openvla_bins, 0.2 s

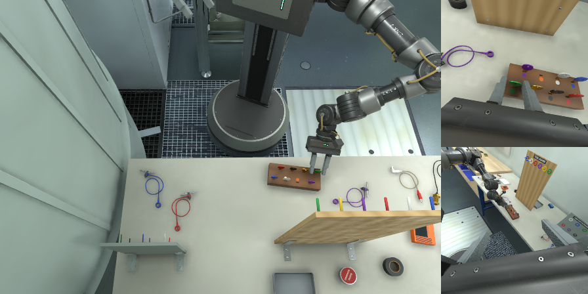R -61 -395 839, 60 77 20, -47 55 -69, 110. L 353 86 1070, -11 94 32, -99 -13 4, 33. Base. Camera 1059, 1 -41 -91

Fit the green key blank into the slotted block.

128 128 128 128 128 128 255 129 121 119 128 128 128 77 128 128 128
